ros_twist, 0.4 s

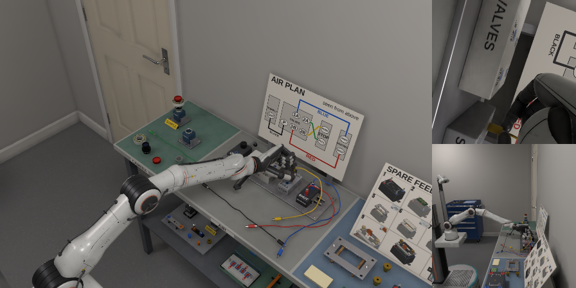R 986 -244 70, 44 -82 -37, 88 47 1, 0, tips 24 56 153, 26 78 156, 9 63 89, -14 60 80, -31 59 73. Base. Camera -126 -820 1307, 55 50 -66, 67 -75 -1

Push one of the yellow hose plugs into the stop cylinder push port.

twist: {linear: {x: 0.007, y: 0.002, z: 0.027}, angular: {x: 0.00, y: 0.00, z: 0.00}}
gripper: {position: 0.000}
thumb: {thumb_x: 0.000, thumb_y: 0.000, thumb_z: 0.000}
index: {index_x: 0.000, index_y: 0.000, index_z: 0.000}
middle: {middle_x: 0.000, middle_y: 0.000, middle_z: 0.000}
ring: {ring_x: 0.000, ring_y: 0.000, ring_z: 0.000}
little: {little_x: 0.000, little_y: 0.000, little_z: 0.000}
cmd_vel: {linear: {x: 0.000, y: 0.000}, angular: {z: 0.000}}
